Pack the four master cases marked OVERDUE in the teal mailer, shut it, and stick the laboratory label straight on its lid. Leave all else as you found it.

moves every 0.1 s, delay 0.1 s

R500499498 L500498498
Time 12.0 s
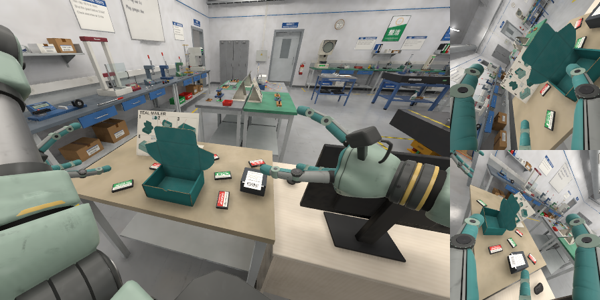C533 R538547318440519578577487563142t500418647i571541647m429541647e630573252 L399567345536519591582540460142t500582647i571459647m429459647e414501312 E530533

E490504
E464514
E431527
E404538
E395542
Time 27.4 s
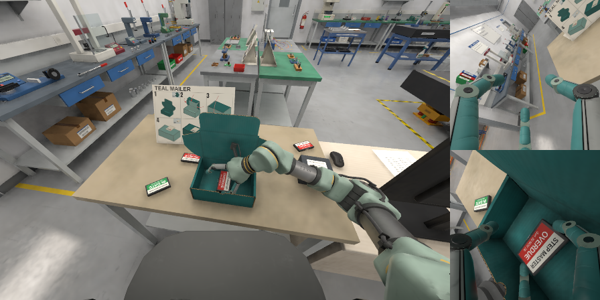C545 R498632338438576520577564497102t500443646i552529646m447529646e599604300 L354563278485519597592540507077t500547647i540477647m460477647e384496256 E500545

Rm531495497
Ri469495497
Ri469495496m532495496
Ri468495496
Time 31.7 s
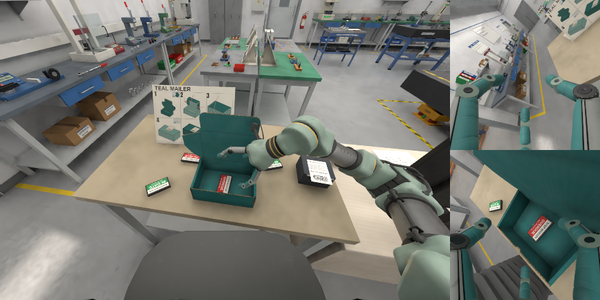C545 R516605333439576524576564492123t500430647i560535647m440535646e614587299 L354563278485519597592540507077t500547647i540477647m459477647e384496256 E500545

R572486490498521502500
R573490498498521501500
R573494507498522501500
R572497515498522501500
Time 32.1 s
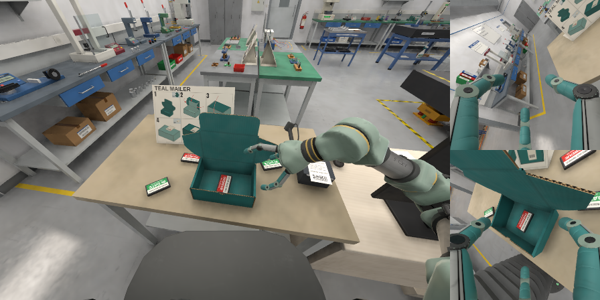C545 R537600330444575535571565475125t500429647i561535647m439535646e630582284 L354563278485519597592540507077t500547647i540477647m460477647e384496257 E500545

R570499523497522502500
R567501529498521502500
R564503536498521502500
R560505542498521502500
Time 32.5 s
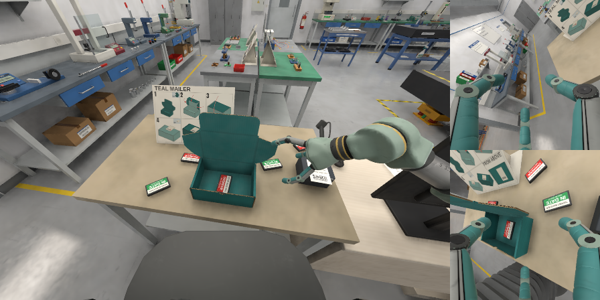C545 R558600336452575545562566457125t500429647i561535647m439535646e640577269 L354563278485519597592540507077t500547647i540477647m460477647e384496257 E500545

R556507547498522501500
R552508550498522501500
R549509553498522501500
R546511556498522502500
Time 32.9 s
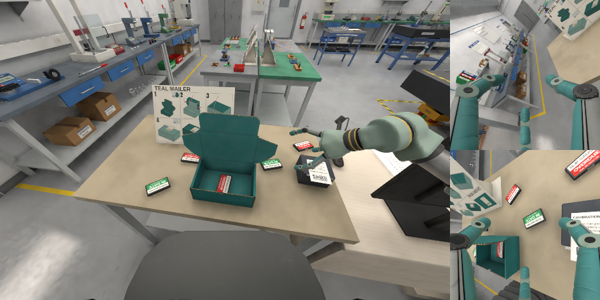C545 R576602350461576553550565443125t500429647i561535647m439535646e641576266 L354563278485519597592540507077t500547647i540477647m459477647e384496257 E500545

R542512558498522502500
R539514559498521501500
R536517561499518501500
R534519562499515500500
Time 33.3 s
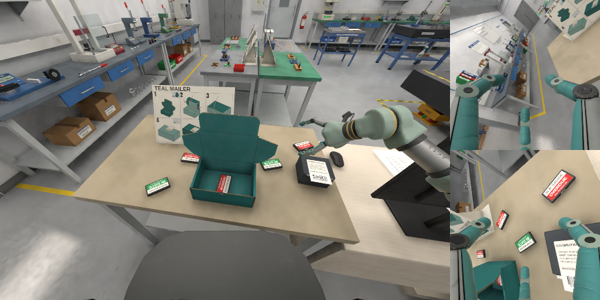C545 R590605368472576558534565432125t500429647i561535647m439535646e637579273 L354563278485519597592540507077t500547647i540477647m460477647e384496257 E500545

R532522562
R530525562
R527530560
R524535557
